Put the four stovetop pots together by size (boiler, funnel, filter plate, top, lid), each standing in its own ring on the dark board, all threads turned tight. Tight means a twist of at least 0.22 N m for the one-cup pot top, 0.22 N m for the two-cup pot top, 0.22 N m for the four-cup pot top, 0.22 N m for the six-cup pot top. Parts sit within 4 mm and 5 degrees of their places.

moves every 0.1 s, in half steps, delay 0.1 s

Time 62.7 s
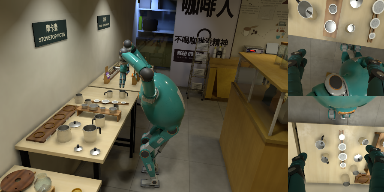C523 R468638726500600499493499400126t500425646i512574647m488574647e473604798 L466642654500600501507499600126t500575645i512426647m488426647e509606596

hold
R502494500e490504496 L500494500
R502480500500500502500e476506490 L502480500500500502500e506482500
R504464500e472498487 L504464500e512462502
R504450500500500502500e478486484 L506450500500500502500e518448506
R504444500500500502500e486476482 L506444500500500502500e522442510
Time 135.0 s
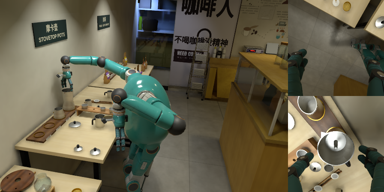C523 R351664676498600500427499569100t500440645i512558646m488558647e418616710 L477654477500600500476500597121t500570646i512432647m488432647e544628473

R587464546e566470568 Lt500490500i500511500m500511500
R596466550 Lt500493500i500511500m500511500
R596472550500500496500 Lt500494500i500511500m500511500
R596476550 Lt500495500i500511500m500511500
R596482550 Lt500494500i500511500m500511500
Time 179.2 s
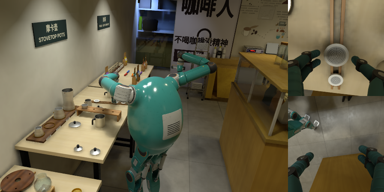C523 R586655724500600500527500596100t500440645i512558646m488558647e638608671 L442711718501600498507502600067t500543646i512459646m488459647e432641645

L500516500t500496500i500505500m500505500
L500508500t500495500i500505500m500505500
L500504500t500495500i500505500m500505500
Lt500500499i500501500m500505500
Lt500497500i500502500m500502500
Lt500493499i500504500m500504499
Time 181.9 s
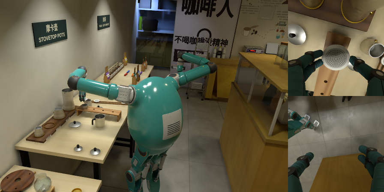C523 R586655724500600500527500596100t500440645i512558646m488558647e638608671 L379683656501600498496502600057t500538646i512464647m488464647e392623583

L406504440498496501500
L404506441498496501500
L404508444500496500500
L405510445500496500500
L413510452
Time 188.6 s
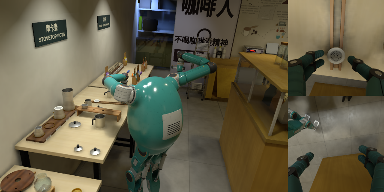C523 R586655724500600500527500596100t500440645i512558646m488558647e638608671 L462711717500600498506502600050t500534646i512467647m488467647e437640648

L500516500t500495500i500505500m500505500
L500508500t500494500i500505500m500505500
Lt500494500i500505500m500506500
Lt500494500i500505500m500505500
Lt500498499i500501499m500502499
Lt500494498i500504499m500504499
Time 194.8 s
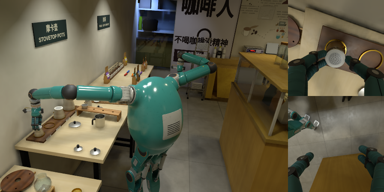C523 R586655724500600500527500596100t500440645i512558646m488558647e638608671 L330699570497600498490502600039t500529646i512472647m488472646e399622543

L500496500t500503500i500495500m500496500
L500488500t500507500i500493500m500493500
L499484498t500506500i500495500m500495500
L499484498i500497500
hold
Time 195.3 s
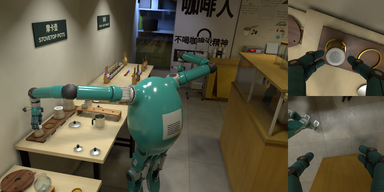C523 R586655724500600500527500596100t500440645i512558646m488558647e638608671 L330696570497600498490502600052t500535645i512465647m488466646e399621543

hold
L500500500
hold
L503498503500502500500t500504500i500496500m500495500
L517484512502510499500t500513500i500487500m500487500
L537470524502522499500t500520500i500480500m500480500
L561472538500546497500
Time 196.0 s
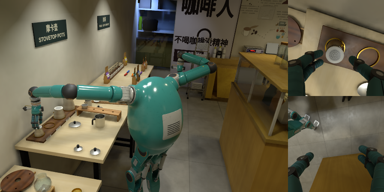C523 R586655724500600500527500596100t500440645i512558646m488558647e638608671 L334692573498600499498501600073t500546646i512455647m488455647e401619540

L581486550502570496500
L585504555502576496500
L578518550502566496500t500501500
L553526534500540497500
L525524516500516497500
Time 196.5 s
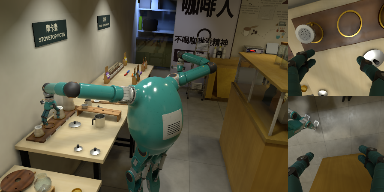C523 R586655724500600500527500596100t500440645i512558646m488558647e638608671 L352693585499600500551500586093t500556646i512445647m488446646e405614535

L508516507
hold
hold
hold
B501499504
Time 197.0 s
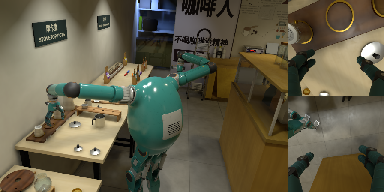C523 R586655724500600500527500596100t500440645i512558646m488558647e638608671 L354695586500600500553500585093t500556646i512445647m488445646e405615535

B503495517
B506491534
B510486550
B512483560
B513482565
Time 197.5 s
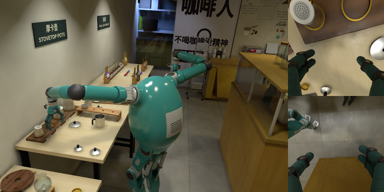C523 R571655738500600500513500599100t500440645i512558646m488558647e630608692 L360695569500600500541500591093t500556646i512445647m488445646e417615526

B513483564
B511485557
B508488545
B505493529
hold
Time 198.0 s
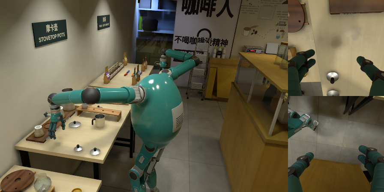C523 R547655754501600500494500600100t500440645i512558646m488558647e613608720 L373695548500600500523500597093t500556646i512445647m488445646e437615516

hold
hold
hold
hold
hold
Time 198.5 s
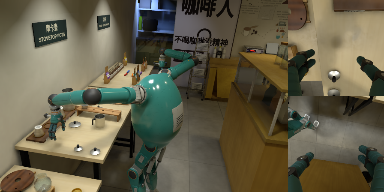C523 R547655753500600500494500600100t500440645i512558646m488558647e613608720 L372695548500600500523500597093t500556646i512445647m488445646e436615516

hold
L503500503
L516498520500504500500
L531494540500514500500
L548492561500536500500
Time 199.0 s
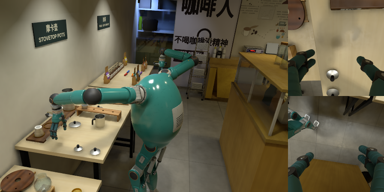C523 R547655753500600500494500600100t500440645i512558646m488558647e613608720 L376695552500600500527500596093t500556646i512445647m488445646e437614516

L561492574500558500500
L565490581500570500500
L566490582500576500500
L566492582500580500500
L566492582501580497500
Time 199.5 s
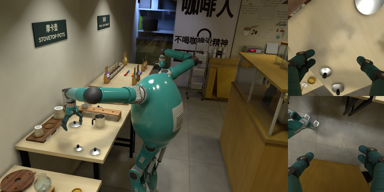C523 R547655753500600500494500600100t500440645i512558646m488558647e613608720 L393693574499600500580501560093t500556646i512445647m488445646e437614516

L566490582501580497500
L566490582500580500500
L563490581500578500500
L563492581499578498500e455512542
L563492581501578497500
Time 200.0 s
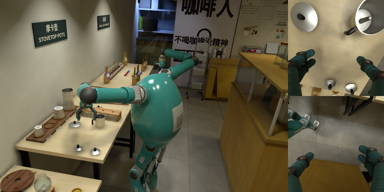C523 R547655753500600500494500600100t500440645i512558646m488558647e613608720 L410690596500600500599500490093t500556646i512445647m488445646e427617524

L563492581502574499500
L562498578500558500500
L557504571500540500500
L539510550
L520512525500506500500
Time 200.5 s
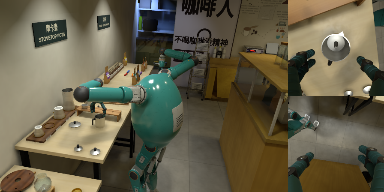C523 R547655753500600500494500600100t500440645i512558646m488558647e613608720 L426690615500600500584500446093t500556646i512445647m488445646e415623541

L507508508
hold
hold
hold
L495510498501498497500t500494500i500505500m500506500
L490522497
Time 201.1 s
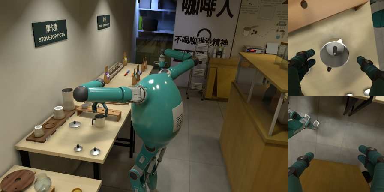C523 R547655753500600500494500600100t500440645i512558646m488558647e613608720 L427691616500600500584500446093t500556646i512445647m488445646e414624542

L493532498i500505500
L496536501i500505500m500506500e497510503
L498530501i500505500m500505500
L500520500t500499500i500505500m500505500
L502512499t500497500i500505500m500505500
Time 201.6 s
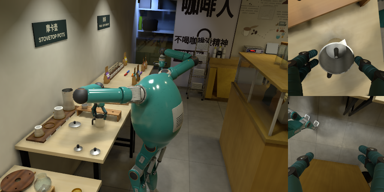C523 R547655753500600500494500600100t500440645i512558646m488558647e613608720 L425699616501600500584500446080t500550646i512453647m488454646e414627543

Lt500496500i500505500m500505500
Lt500496500i500505500m500505500
L500500500t500496500i500505500m500500501
Lt500499500i500501500m500501500
Lt500490500i500507500m500508500
Lt500481498i500514498m500516498
Lt500474496i500520497m500520497
L500498500
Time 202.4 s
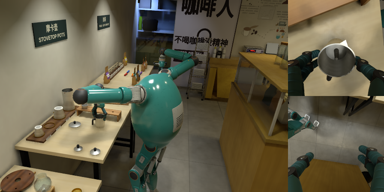C523 R547655753500600500494500600100t500440645i512558646m488558647e613608720 L425700616501600500584500446070t500546645i512459646m488459647e414627543

L497486499t500473496i500521497m500521497
L490470495500496500500
L470462481500476500500
L450462467500452500500
L447468464500430500500
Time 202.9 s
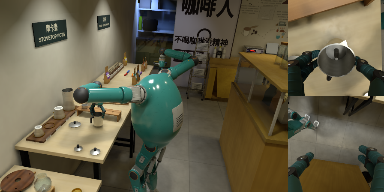C523 R547655753500600500494500600100t500440645i512558646m488558647e613608720 L419693612501600500593500462069t500545645i512459646m488459647e417623538

L453476470500416500500
L459484474500412500500
L460484476499410503500
L461484476499410503500
L461484476500410500500e512486487
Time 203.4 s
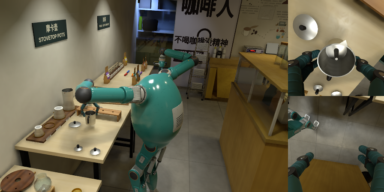C523 R547655753500600500494500600100t500440645i512558646m488558647e613608720 L407688604500600500591500542069t500545645i512459646m488459647e422620531

L462486478500410500500e511484490
L460484478501410502500
L461484476501410502500
L461486476500410500500
L461484476500410500500
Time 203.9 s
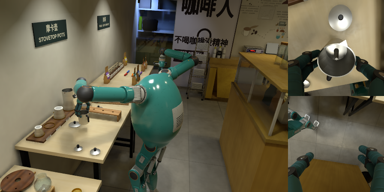C523 R547655753500600500494500600100t500440645i512558646m488558647e613608720 L397684598500600501530500596069t500545645i512459646m488459647e424617528

L461484476498410501500
L461486476498410501500
L460486476500410500500
L461484476500410500500
L461484476501410502500
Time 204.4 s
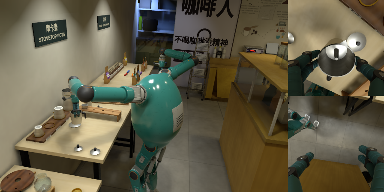C523 R547655753500600500494500600100t500440645i512558646m488558647e613608720 L386680591500600500448500586069t500545645i512459646m488459647e425617527

L461484476501410502500e501492502
L461484476500408500500e499490504
L460484476500410500500
L460484476499410503500
L461488476498410501500
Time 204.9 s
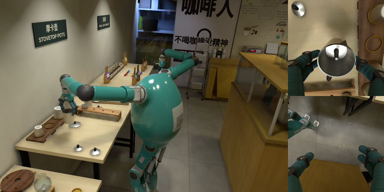C523 R547655753500600500494500600100t500440645i512558646m488558647e613608720 L376676585500600500402500518069t500545645i512459646m488459647e425615528

L461484476500410500500
L461482476501410502500
L460484476501410502500
L451482471500416500500
L447480466500426500500
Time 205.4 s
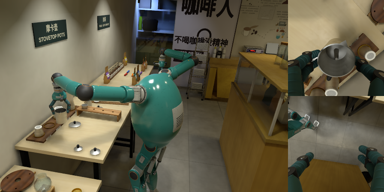C523 R547655753500600500494500600100t500440645i512558646m488558647e613608720 L364672577500600500420500440069t500545645i512459646m488459647e423616531

L456482473501452502500
L473488484499480503500
L488494491
L497498497500500500500
hold
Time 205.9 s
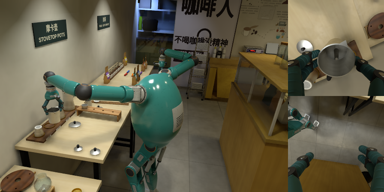C523 R547655753500600500494500600100t500440645i512558646m488558647e613608720 L358669573500600500435500424069t500545645i512459646m488459647e421616533

hold
B501500499
B507496495
B519488486
B532479477
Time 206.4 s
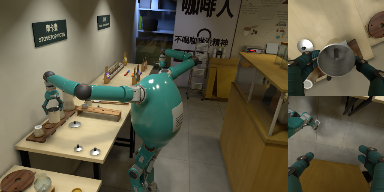C523 R548654755500600501496499600100t500440645i512558646m488558647e613608722 L356669578500600501434500425069t500545645i512459646m488459647e418616539

B542473469
B546469466
B547469465
B542472469
B534478475
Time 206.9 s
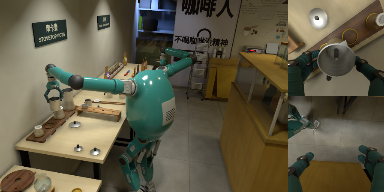C523 R552655779500600500508500600100t500440645i512558646m488558647e614608736 L340669627500600500425500434069t500545645i512459646m488459647e397616578

B522486483
B509494493
hold
hold
hold
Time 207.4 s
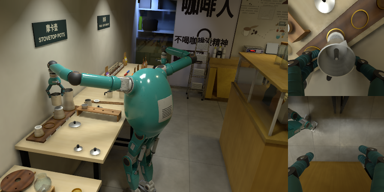C523 R555654783500600500511500599100t500440645i512558646m488558647e614608740 L338669638500600500423500436069t500545645i512459646m488459647e393616588

hold
hold
hold
hold
hold
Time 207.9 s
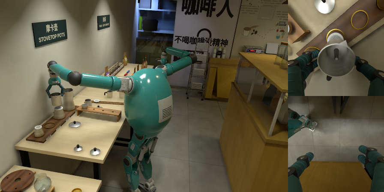C523 R554655784500600500511500599100t500440645i512558646m488558647e614608740 L338669638500600500423500436069t500545645i512459646m488459647e393616588

hold
L505502502500506500500
L508506502500510500500
L508504502
L503500501500502500500
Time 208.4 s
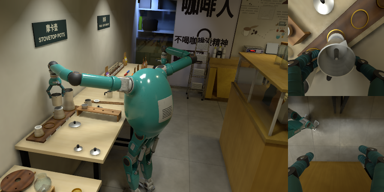C523 R554655784500600500511500599100t500440645i512558646m488558647e614608740 L339670638500600500421500439069t500545645i512459646m488459647e394616587

hold
hold
L510516490
L518530478
L512532481
L503528494
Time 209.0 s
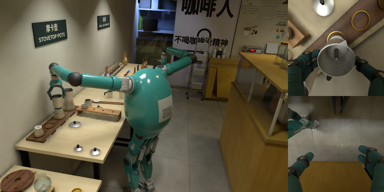C523 R554655784500600500511500599100t500440645i512558646m488558647e614608740 L341674636500600500420500439069t500545645i512459646m488459647e395617584

L500524500
L500518500
hold
hold
hold
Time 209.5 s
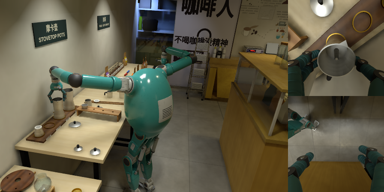C523 R555655784500600500511500599100t500440645i512558646m488558647e614608740 L341678635500600500421500439069t500545645i512459646m488459647e395618583

L499506503
hold
L501506502500506500500
L501506502500516500500
L500508500501542497500
L500508500501570497500
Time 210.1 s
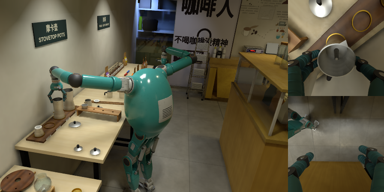C523 R555655784500600500511500599100t500440645i512558646m488558647e614608740 L341678635499600500416500446069t500546645i512459646m488459647e395618583

L501506502500594500500
L499506503500608500500
L498508501499612498500
L500508500499614498500
L500506500499614498500
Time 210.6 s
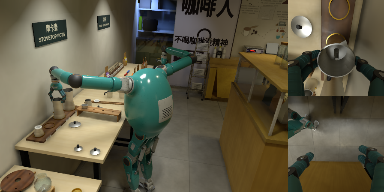C523 R554655784500600500511500599100t500440645i512558646m488558647e614608740 L341678635500600500406500533069t500545645i512459646m488459647e395619583

L500506500500614500500e500498500
L501506502500616500500
L501506502499616498500
L498506501499614498500
L498508501499614498500
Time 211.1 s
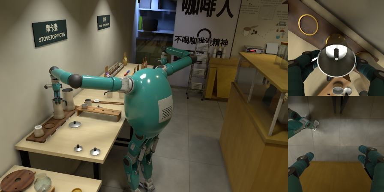C523 R555655784500600500511500599100t500440645i512558646m488558647e614608740 L341679635500600500481500598069t500545645i512459646m488459647e395619583

L501506502500614500500
L501506502500614500500
L499506503499614498500e499498503
L499506503499614498500
L500506504499616498500
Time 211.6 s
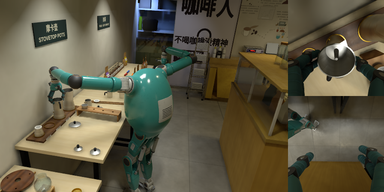C523 R554655784500600500511500599100t500440645i512558646m488558647e614608740 L340679635500600500575500566069t500545645i512459646m488459647e395619583

L501506502499616498500
L501506502499614498500
L500506504500612500500
L500506504500598500500
L502506503500578500500
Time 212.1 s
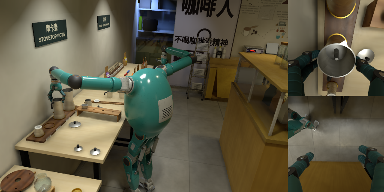C523 R554655784500600500511500599100t500440645i512558646m488558647e614608740 L340679635500600500595500470069t500545645i512459646m488459647e395621583

L501502502499550498500
L501498502499524498500
hold
hold
hold
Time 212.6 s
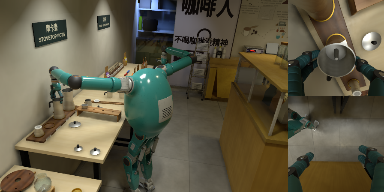C523 R554655784500600500511500599100t500440645i512558646m488558647e614608740 L341679635500600500582500442069t500545645i512459646m488459647e394621583

Lt500486499i500511499m500511499
Lt500501500i500501500m500501500
Lt500502500i500498500m500499500
L500498500500498500500t500502500i500497500m500497500
L500488500500488500500t500503500i500496500m500496500
L500478500500470500500t500505500i500493500m500492500
L498472501500436500500i500495500
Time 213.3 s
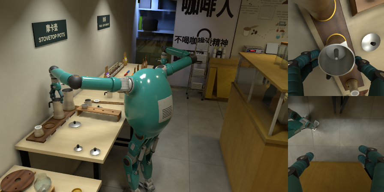C523 R554655784500600500511500599100t500440645i512558646m488558647e614608740 L341676635500600500587500451078t500550645i512454647m488455647e395620583

L497474499501404502500t500501500m500496500e500484504
L499484498501390502500t500499500
L501494497500386500500t500498500i500499500
L501502497500386500500
L499500498500386500500
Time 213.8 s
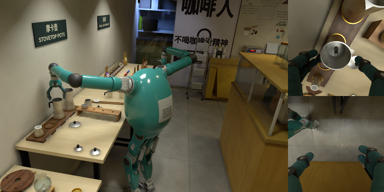C523 R554655784500600500511500599100t500440645i512558646m488558647e614608740 L340673635500600500589500545083t500551645i512451647m488451647e395618584

L501500497500386500500
L502500499500386500500
L502500499501388502500
L502500499501388502500
L503502498500386500500
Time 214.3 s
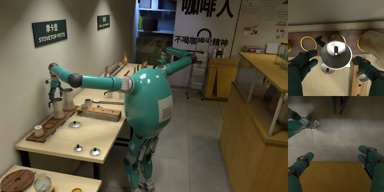C523 R554655784500600500511500599100t500440645i512558646m488558647e614608740 L341672634500600500506500600083t500551645i512451647m488451647e395618583

L503502498500386500500e502492499
L502500499500386500500
L501498502500386500500
L501500502500386500500
L501502502500386500500
